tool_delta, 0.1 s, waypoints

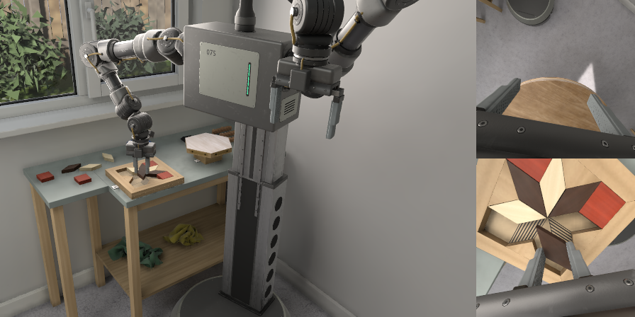R -349 823 1552, 0 100 0, 100 0 -6, 36. L 142 289 774, 0 100 0, 84 0 -55, 110. Base. Camera 892, 3 43 90, 100 -6 0

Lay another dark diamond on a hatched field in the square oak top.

R502514509500500503464 L501501500 B500500501
